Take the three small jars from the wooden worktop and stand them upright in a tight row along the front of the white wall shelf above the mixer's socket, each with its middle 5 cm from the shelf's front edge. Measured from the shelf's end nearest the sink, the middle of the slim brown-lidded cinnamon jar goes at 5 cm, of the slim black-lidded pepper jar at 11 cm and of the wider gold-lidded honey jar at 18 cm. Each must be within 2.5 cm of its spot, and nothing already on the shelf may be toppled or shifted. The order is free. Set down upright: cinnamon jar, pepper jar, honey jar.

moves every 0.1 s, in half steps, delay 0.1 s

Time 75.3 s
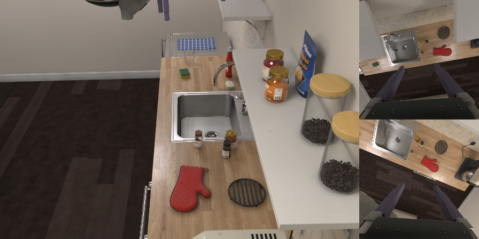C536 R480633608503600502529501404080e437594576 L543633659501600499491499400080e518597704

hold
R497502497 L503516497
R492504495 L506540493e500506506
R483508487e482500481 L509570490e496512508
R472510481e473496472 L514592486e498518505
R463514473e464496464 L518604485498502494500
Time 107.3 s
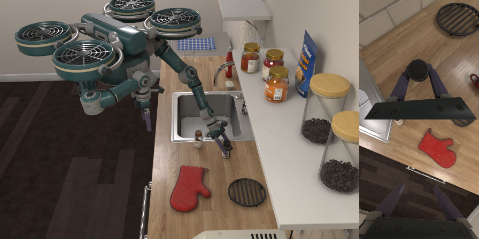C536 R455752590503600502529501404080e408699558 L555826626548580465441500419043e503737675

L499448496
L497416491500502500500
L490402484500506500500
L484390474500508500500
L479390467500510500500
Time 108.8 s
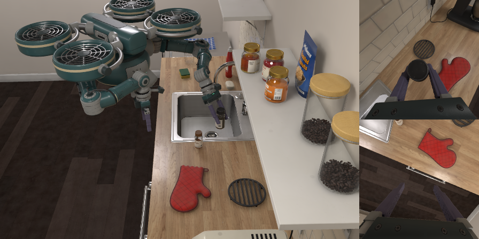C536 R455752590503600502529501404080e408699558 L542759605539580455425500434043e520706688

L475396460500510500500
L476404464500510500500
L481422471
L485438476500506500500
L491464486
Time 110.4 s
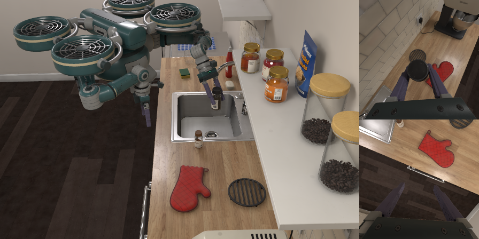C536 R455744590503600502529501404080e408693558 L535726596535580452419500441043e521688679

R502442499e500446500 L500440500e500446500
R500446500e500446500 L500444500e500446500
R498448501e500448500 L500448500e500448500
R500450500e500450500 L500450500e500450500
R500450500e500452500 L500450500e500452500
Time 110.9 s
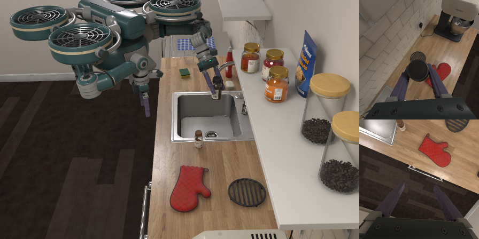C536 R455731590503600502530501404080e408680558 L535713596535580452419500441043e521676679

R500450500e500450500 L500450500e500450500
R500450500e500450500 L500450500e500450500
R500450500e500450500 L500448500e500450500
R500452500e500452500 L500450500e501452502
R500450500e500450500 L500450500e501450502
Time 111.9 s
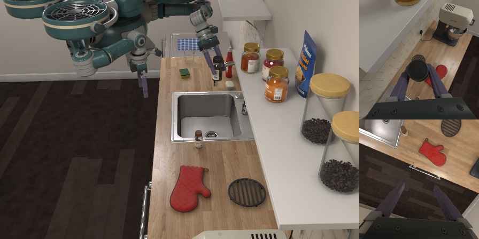C536 R455707590503600502529501404080e408656558 L535689596535580452419501441043e521652679

R502450499e500452500 L500450500e501450502
R500448500e500450500 L500448500e500448500
R500448500e500448500 L500448500e500448500
R500452500e500450500 L500450500e500450500
R500452500e500450500 L500450500e500450500
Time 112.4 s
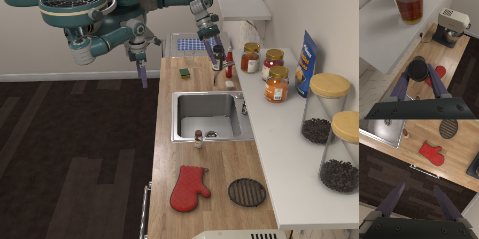C536 R455695590503600502530501404080e408644558 L535677596535580452419501441043e521640679

R500450500e500450500 L500450500e501450502
R500448500e500448500 L500448500e500448500
R500450500e500448500 L500448500e501448502
R500448500e500448500 L500446500e500448500
R500450500e500450500 L500450500e500450500
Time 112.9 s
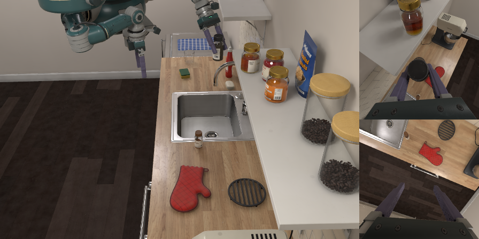C536 R455683590503600502529501404080e408632558 L535665596535580452419500441043e521628679

R500454500e500452500 L500454500e501452502
R500462500e500458500 L500462500e501456502
R500472500e500468500 L500470500e501466504
R500480500e500478500 L500480500e501478502
L500490500
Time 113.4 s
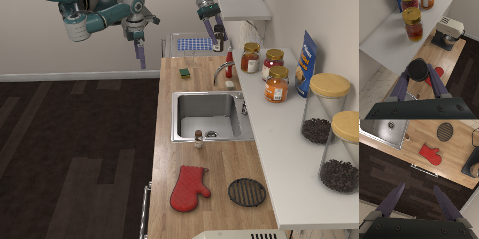C536 R455674590503600502529501404080e408622558 L535656596535580452419501441043e521617679

L500496500
hold
hold
hold
L523498487
L551500475
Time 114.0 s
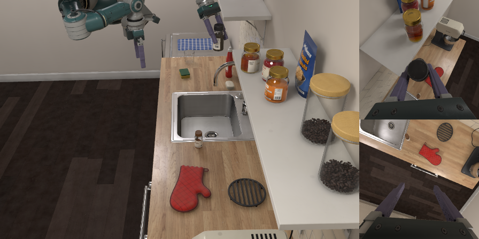C536 R455673590503600502529501404080e408620558 L535656596535580452419501441043e521616679

L574502462
L584502456
L588502455
L584502456
L572508463
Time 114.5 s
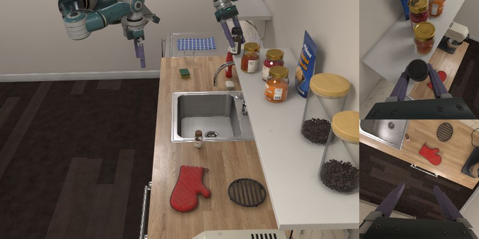C536 R455673590503600502529501404080e408620558 L553656586535581452419500441043e519617669

L557516471
L534526483
L517528494
L506520498
hold
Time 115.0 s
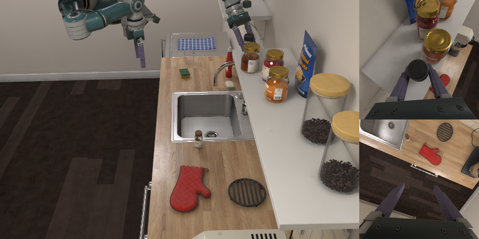C536 R455673590503600502529501404080e408620558 L563661582535580452419500441043e515618658

hold
hold
L500504500
L500508500
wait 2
L500510500500500500510
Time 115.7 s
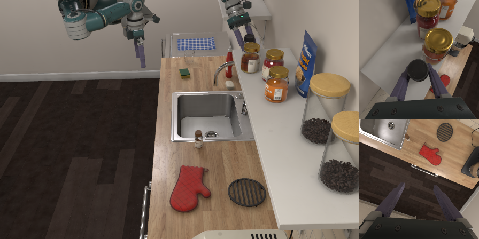C536 R455673590503600502529501404080e408620558 L563661581535580452419500441043e515618658

L500510500500500500508
hold
hold
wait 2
L497498503
L485496523
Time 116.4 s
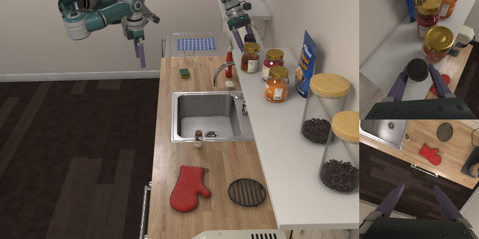C536 R455673590503600502529501404080e408620558 L563663581535580452419500441051e515619658

L466494542
L440494558
L419494559501498502500e523496585
L401504549501496504500e514494561
L392520535504494505500
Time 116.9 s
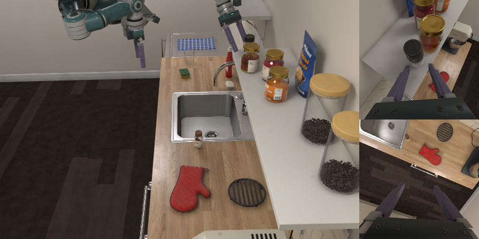C536 R455673590503600502529501404080e408620558 L553661591536580452419501441051e520620673

L398548535504494505500
L412568545504492505517
L434588558505490507500
L451596565507490506500
L465602568507490506500
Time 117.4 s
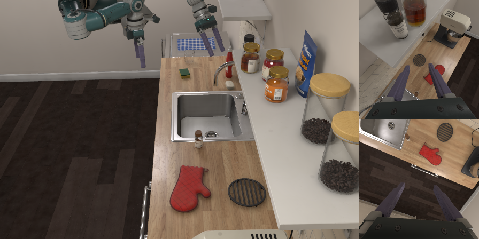C536 R455673590503600502529501404080e408620558 L532673601536582456423500436051e521624682

L472602568505492507500
L474604569505490507500
L477604570507490506500
L476604568506490504500
L476604568506490504500
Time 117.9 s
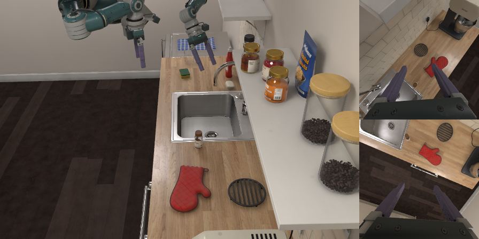C536 R455673590503600502529501404080e408620558 L524697617536586462429499430068e518633692

L475604571506488504500
L475602571504488505500
L477602570504490505500
L477604570504490505500
L476602568506492504500
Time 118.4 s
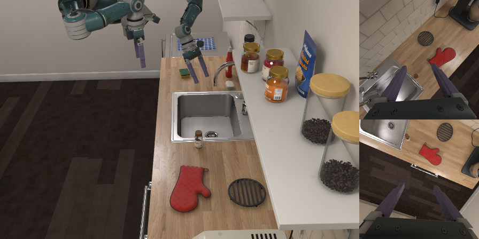C536 R455673590503600502529501404080e408620558 L519722634535588469435499424068e514642698

L474600569506492504500
L475596565504492505500
L476594562504492505500
L481578554
L486562543503496501500
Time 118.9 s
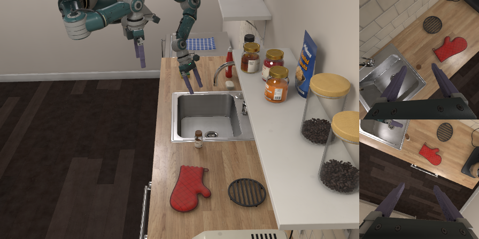C536 R455673590503600502529501404080e408620558 L513746649534591475441500420068e507652701

L491536527
hold
hold
hold
hold
hold
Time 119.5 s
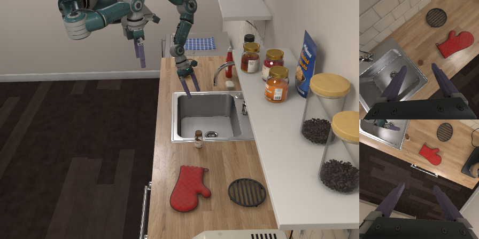C536 R455673590503600502529501404080e408620558 L511754655534591476442500419068e504656701

R500504500 L500506500
R500514500e500516500 L500514500e502512495
R500528500e500528500 L500526500e503524497
R500540500e500542500 L500538500e504538499
R500548500e500546500 L500548500e500546500
R500558500e500554500 L500558500e496554495
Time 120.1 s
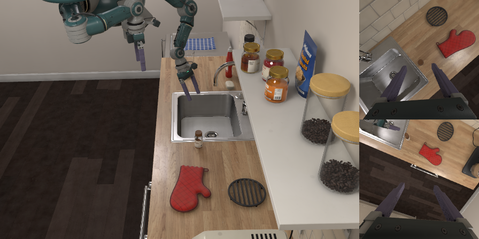C536 R455678590503600502529501404080e408625558 L511759655534591476442500419068e504660700

R500556500e500552500 L500558500e496552495
R500550500e500550500 L500552500e497550499
R500546500e500548500 L500548500e501548502
R500550500e500550500 L500550500e500550500
R500552500e500550500 L500550500e499550498
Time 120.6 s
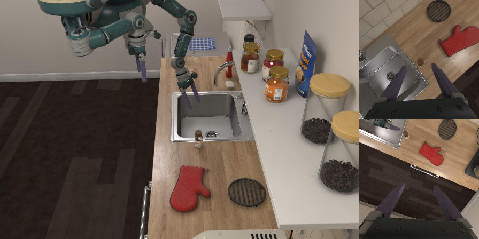C536 R455691590503600502529501404080e408637558 L511772655534591476442500419068e503672700

R500548500e500546500 L499546498e500546500
R500546500e500546500 L500546500e500546500
R500544500e500546500 L500544500e501546502
R500546500e500546500 L500546500e501546502
R500546500e500546500 L500546500e501546502
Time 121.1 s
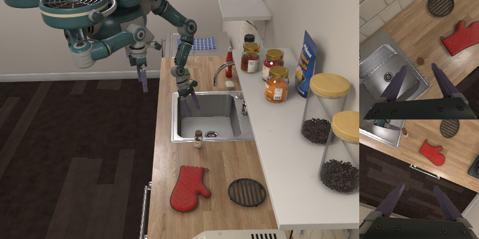C536 R455702590503600502529501404080e408648558 L511783655534591476442500419068e503684700

R500546500e500548500 L500548500e500548500
R500548500e500548500 L500550500e500548500
R500548500e500548500 L500550500e500548500
R500548500e500548500 L500548500e501546502
R500546500e500548500 L500546500e501546502
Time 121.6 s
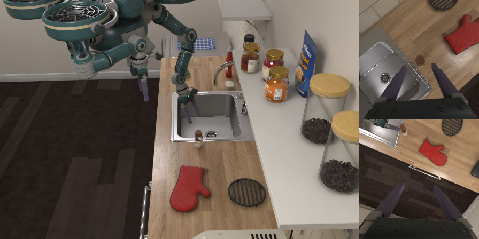C536 R455714590503600502529501404080e408660558 L511795655534591476442500419068e503695700

R500548500e500548500 L500546500e501546502
R500542500e500544500 L500542500e503544503
R500532500e502538499 L500532500e507536506
R500518500 L500520500
R500508500
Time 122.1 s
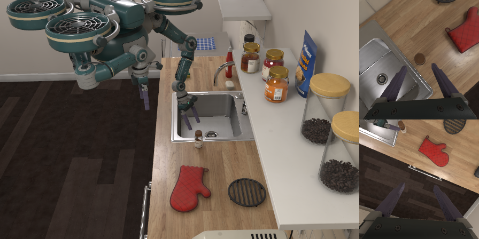C536 R455724590503600502529501404080e408670558 L511805655534591476442500419068e504706700

hold
hold
hold
L505524492
L512548485
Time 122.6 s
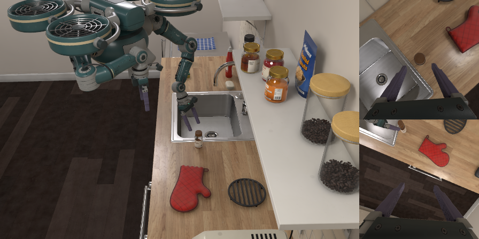C536 R455725590503600502529501404080e408672558 L511806655534591476442500419068e504707700

L518568479
L523572481
L524566483
L522556485
L517544489
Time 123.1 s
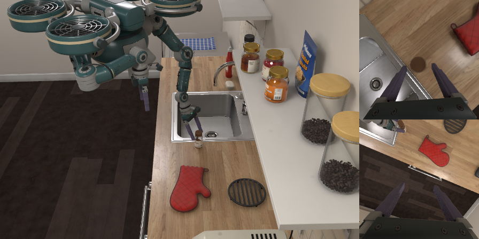C536 R455725590503600502529501404080e408672558 L515820651534591476442500419068e497716690

L512532491
L508518497
L504508499
hold
L500500500500500500460
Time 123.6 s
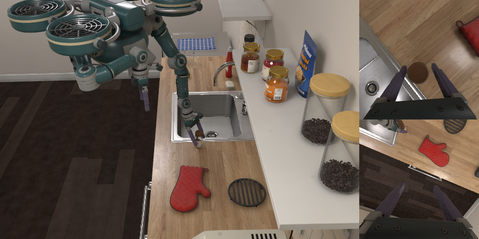C536 R455725590503600502529501404080e408672558 L518827649534591476442500419068e490720682

L501500502500500500460
L501500502500500500460
hold
L499500498500500500460
L500500500500500500460
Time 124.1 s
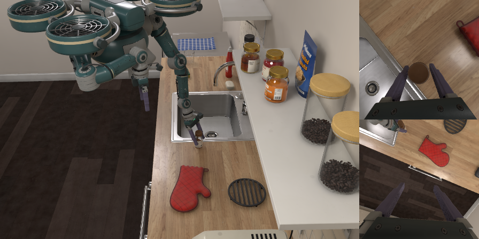C536 R455725590503600502529501404080e408672558 L518827650534591476442500419051e489720682

L500500500500500500460
L500500500500500500490
L500500500500500500490
L500500500500500500490
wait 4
L502476499
L502450499
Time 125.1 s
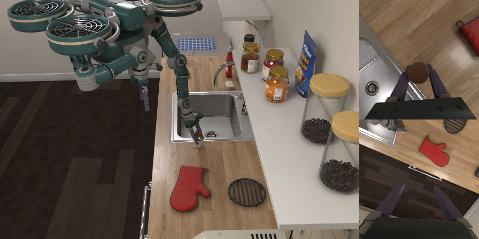C536 R455725590503600502529501404080e408672558 L518827649534591476442500419042e489720682

L503420501500502500500
L500404500500504500500
L501388497500506500500
L504382492500506500500
L508378480498506501500
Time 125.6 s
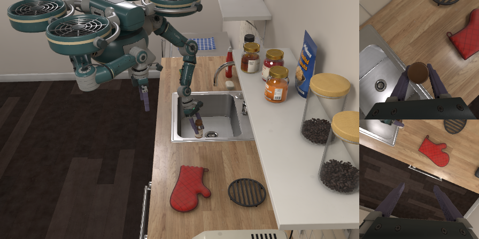C536 R455725590503600502529501404080e408672558 L518806649533591475440501420042e504708694

L512380470500508500500
L517384460500508500500
L523386451500510500500
L524388444498510501500
L526388442500510500500
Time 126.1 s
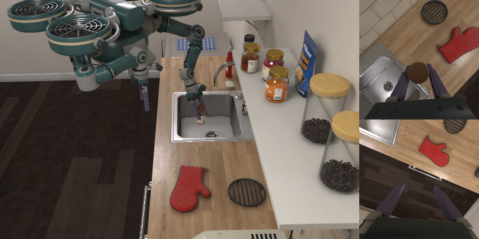C536 R455725590503600502529501404080e408672558 L521778641531591473435500424042e514692701

L526390442500508500500
L524390444500508500500
L524390444498508501500
L524390444499510498500
L526390442499510498500
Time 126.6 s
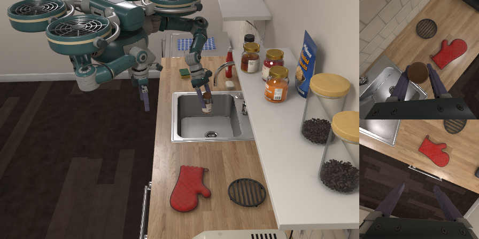C536 R455725590503600502529501404080e408672558 L527752628529591471430500429042e518681698

L524390444500508500500e513452465
L525394446500506500500
L522398449500506500500
L520412455
L516426462498504501500
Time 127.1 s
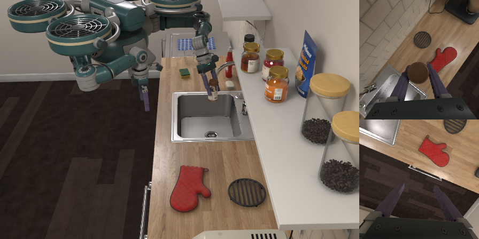C536 R455725590503600502529501404080e408672558 L533726615527591470425500434042e521671690

L510452475
L504476488
hold
hold
hold
hold
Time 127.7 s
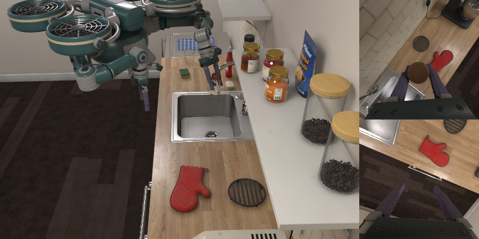C536 R455725590503600502529501404080e408672558 L534718611527591468424500435042e521667685

hold
R500494500 L500494500
R500486500e500486500 L500484500e500484500
R500474500e500474500 L502472499e500470500
R502464499e500462500 L502462499e500460500
R500456500e500456500 L500454500e500456500
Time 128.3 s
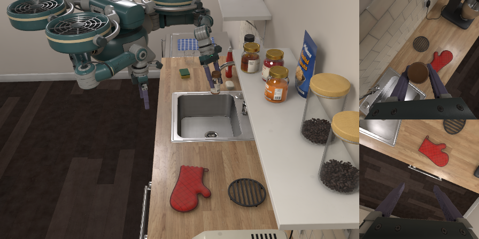C536 R455721590503600502529501404080e408669558 L534715611527591469424500434042e521664685

R500446500e500450500 L500446500e500450500
R500440500e502446499 L500440500e502446499
R500442500e502446499 L502442499e502448499
R500448500e500450500 L500448500e500450500
R500452500e500452500 L500452500e500452500
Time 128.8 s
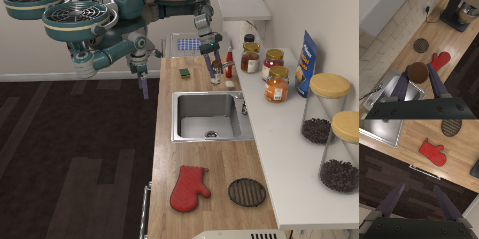C536 R455708590503600502529501404080e408658558 L535702611527591468424500434042e521653685

R500452500e500452500 L500452500e500450500
R500452500e500450500 L500450500e500450500
R500454500e500452500 L500452500e500452500
R500456500e500454500 L500454500e500454500
R500454500e500454500 L500454500e500454500
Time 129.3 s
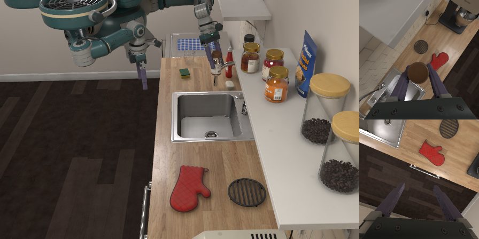C536 R455697590503600502530501404080e408646558 L535690611527591468424500434042e521641685

R500454500e500454500 L500454500e500454500
R500454500e500454500 L500454500e500454500
R500454500e500456500 L500454500e500454500
R500456500e500456500 L500456500e500456500
R502458499e500458500 L500456500e500456500
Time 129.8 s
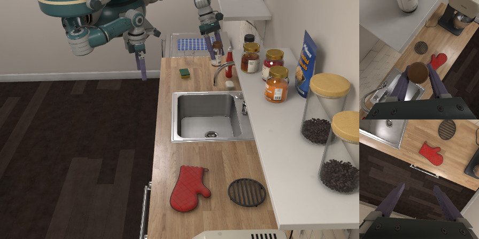C536 R455686590503600502529501404080e408635558 L535679611527591468424500434042e521630685

R500454500e500454500 L500454500e500454500
R500452500e500452500 L500452500e500452500
R500452500e500452500 L500452500e500452500
R500454500e500452500 L501452502e500452500
R500452500e500452500 L500450500e500452500
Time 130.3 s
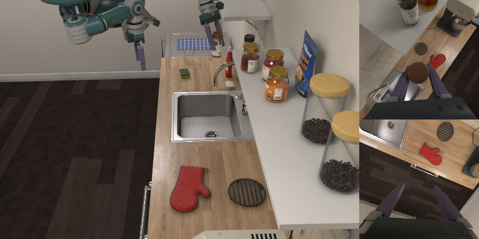C536 R455675590503600502529501404080e408624558 L535669611527591469424500434042e521619685

R500454500e500452500 L500452500e500452500
R500454500e500454500 L500454500e500454500
R500460500e500458500 L500460500e500456500
R500468500e500464500 L500468500e501462502
R500480500e500474500 L500478500e503474501
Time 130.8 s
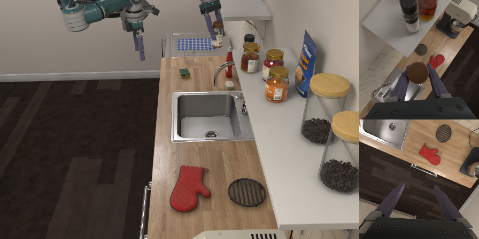C536 R455665590503600502529501404080e408613558 L535658611527591469424500434042e521608685

R500490500 Le500486500
hold
hold
hold
hold
L524498489
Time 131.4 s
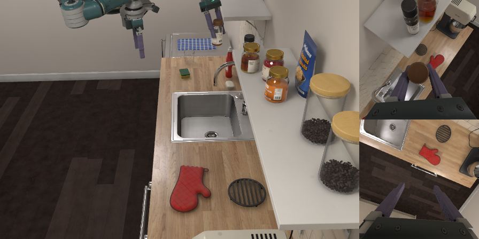C536 R455663590503600502529501404080e408610558 L535656611527591469424500434042e521605685

L549500478
L574502464
L586504460
L589504459
L586504460
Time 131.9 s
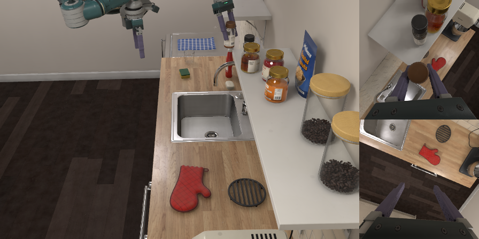C536 R455663590503600502529501404080e408610558 L549657605526591469424499434042e521605679

L572510465
L554516474
L533524486
L516526492
L506520498
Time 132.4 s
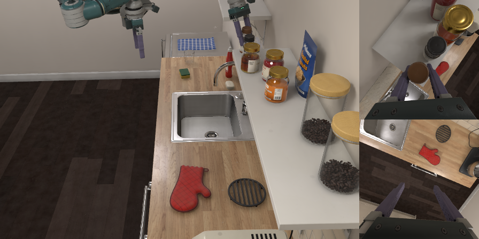C536 R455663590503600502529501404080e408610558 L562661598526591469424499434042e518607665

hold
hold
L501508502502500499510
L501508502502500499509
hold
hold
